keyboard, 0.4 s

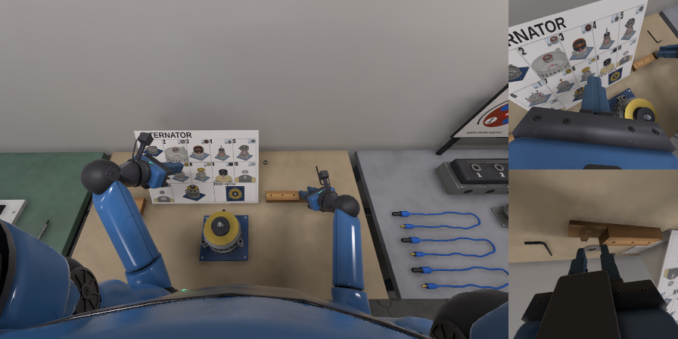R 201 796 400, -31 74 60, -89 0 -46, 27. L -231 582 375, 42 71 56, 80 -1 -60, 0. Base. Camera 849, 0 84 54, 100 0 0

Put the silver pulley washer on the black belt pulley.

R> a70 r49 s36 q12 x27
